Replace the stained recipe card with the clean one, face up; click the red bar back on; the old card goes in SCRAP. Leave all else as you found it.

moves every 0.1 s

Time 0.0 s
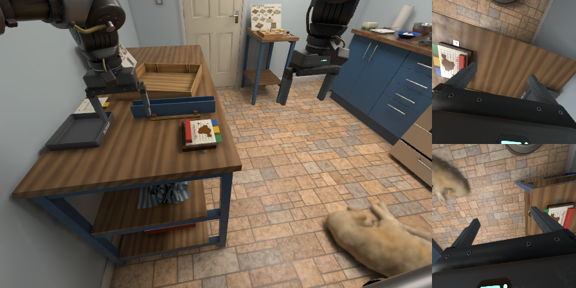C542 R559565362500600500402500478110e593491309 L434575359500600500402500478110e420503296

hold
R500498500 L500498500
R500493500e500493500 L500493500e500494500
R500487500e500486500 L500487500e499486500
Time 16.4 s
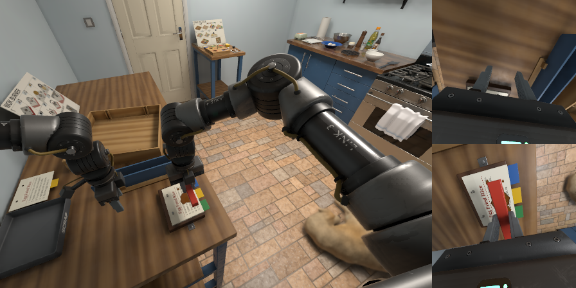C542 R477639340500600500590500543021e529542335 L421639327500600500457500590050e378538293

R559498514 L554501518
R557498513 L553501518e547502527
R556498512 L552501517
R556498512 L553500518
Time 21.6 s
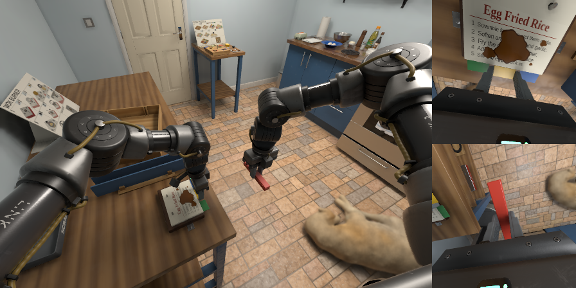C542 R536638354500600500590500543021e586537336 L482657348500600500457500590043e441558312

L497465499e492472501
L493456497e486465500
L477463493e471468498
L460479490
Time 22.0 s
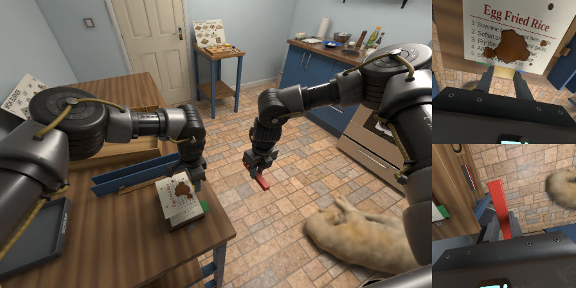C542 R536638354500600500590500543021e586537336 L477642347500600501457499590043e433546312

L449492488499501500500
L446496488
L446500487
L447500487
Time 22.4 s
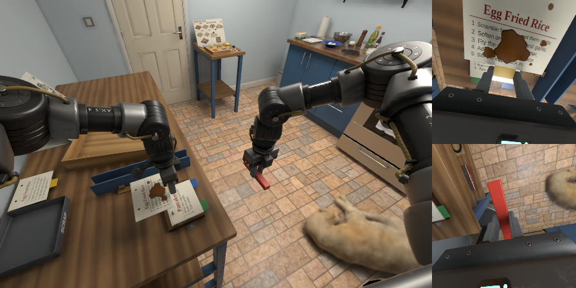C542 R537636354500600500590500543021e587536336 L456639342500600500458500591043e412542309

L448500487e457493486
L447500487
L447500488
L447501487499501500500
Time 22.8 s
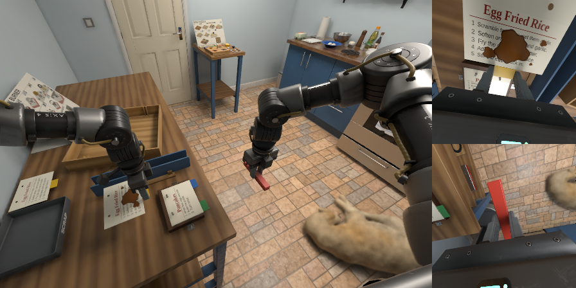C542 R536637354500600500590500543021e586537336 L433640337500600500458500591043e393540302

L447499487
L448499488e464495476
L447499488e466495475
L447500487e468496474
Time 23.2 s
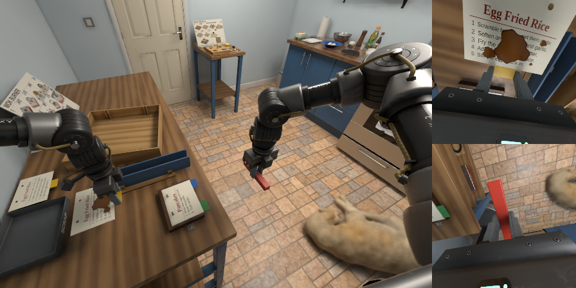C542 R537637354500600500590500543021e586537336 L411640332500600499459501591043e377539292

L447500487e468499472
L448500488e467507470
L447500488500501501500
L447500487
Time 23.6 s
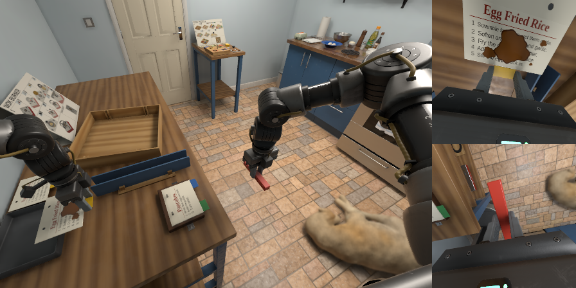C542 R537637354500600500590500543021e586537336 L389640327500600499459500591043e364541280

L448499487e476506471
L448500487e478509472
L448504488
L451510489
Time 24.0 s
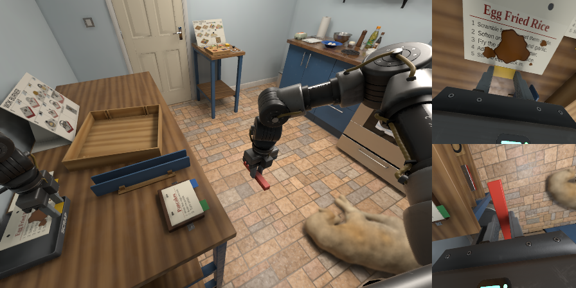C542 R537637354500600500590500543021e586537336 L367640322500600500460500591043e354543269

L463525491
L477537494e495529496
L489528497e498522499
hold
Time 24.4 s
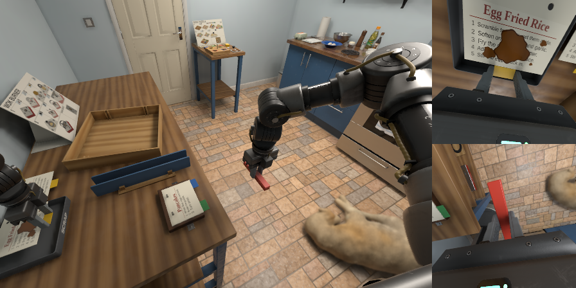C542 R537637354500600500590500543021e587537336 L355652318500600499460501591043e352552266

hold
hold
hold
hold
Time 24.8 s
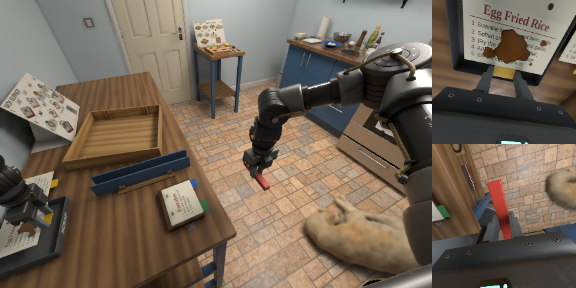C542 R536637354500600500590500543021e586537336 L355652319499600500460500591043e352552266

L501500501
hold
L501499500500501500500
hold
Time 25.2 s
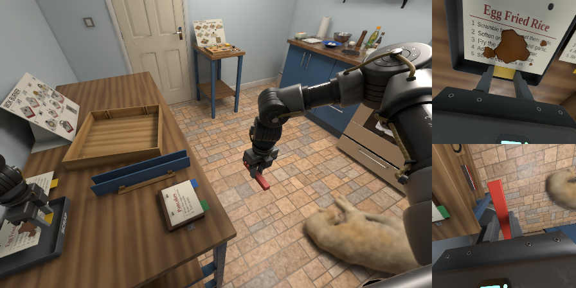C542 R537637354500600500590500543021e586537336 L356652319499600499460500592043e352552266

hold
L500511500
L500522500501499499500
L500525500
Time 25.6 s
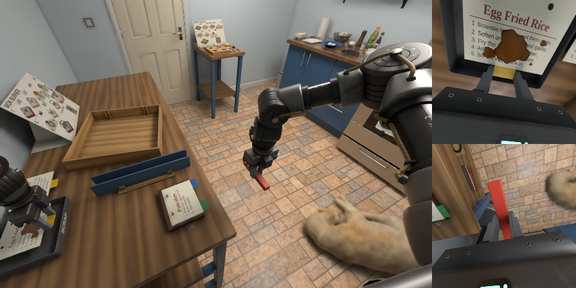C542 R536637354500600500590500543021e586537336 L356657319500600500460500592043e352555267

L499520501
L500515500
L500511499500500500515
hold
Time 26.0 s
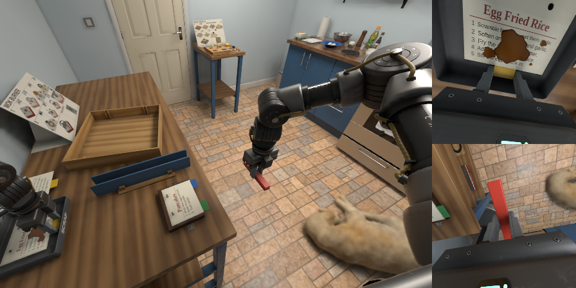C542 R537637354500600500590500543021e586537336 L356663319500600500460500591043e353559268

L501502500
hold
L500500500
hold
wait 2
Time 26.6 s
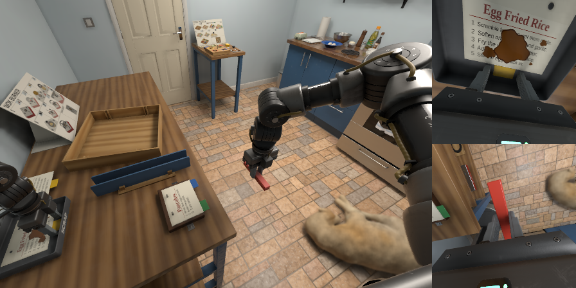C542 R537637354500600500590500543021e586537336 L356664319500600500460500591058e353560268

L500477500
L499455502
L495453515
L490467530500499500500
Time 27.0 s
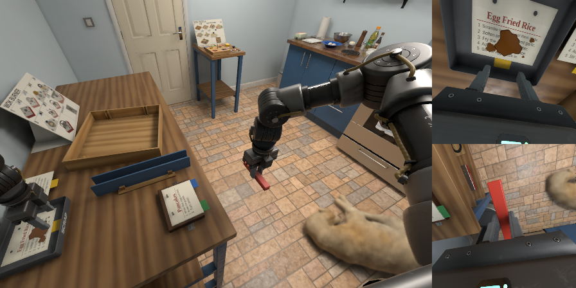C542 R537637354500600500590500543021e586537336 L355651321500600501460500591058e353553267

L485483545499498500500e527494541
L483495548499498500500e537504548
L489500533
hold
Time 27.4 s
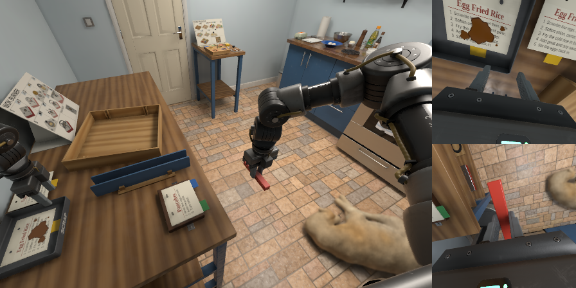C543 R537637354500600500590500543021e586537335 L349646337501600500457501590058e365553282

hold
hold
hold
hold
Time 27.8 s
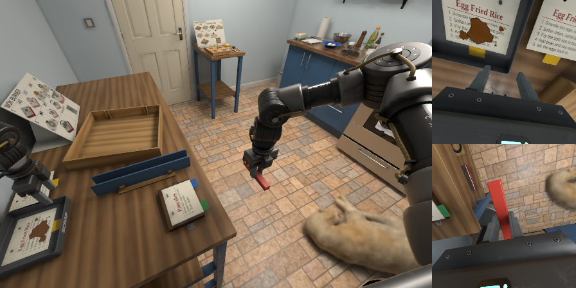C542 R537637354500600500590500543021e587537337 L349646338501600500457500590058e365553284

L500501502
L500501501
hold
hold
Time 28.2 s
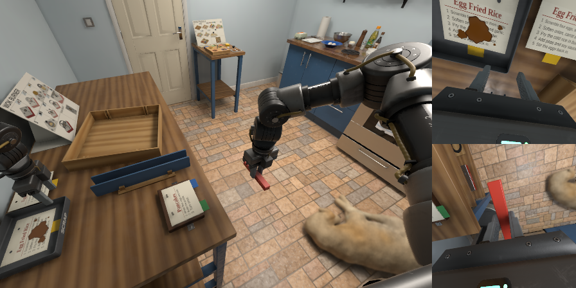C542 R536637354500600500590500543021e586537336 L349646338500600500458500591058e365553283

hold
L500500501
L499500500
L498500498500499500500 B500500499
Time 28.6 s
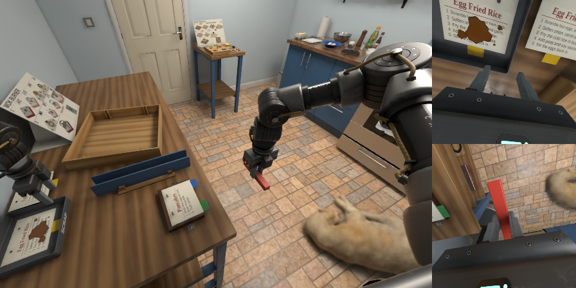C542 R537637354500600500590500543021e586537336 L349647338500600500458500591058e365553283

R501499499 L498500496 B500500497
R503499498500501500500 L499500496 B501500495
R505500499 L499499496 B501500492
R505501499 L498499495 B501500491
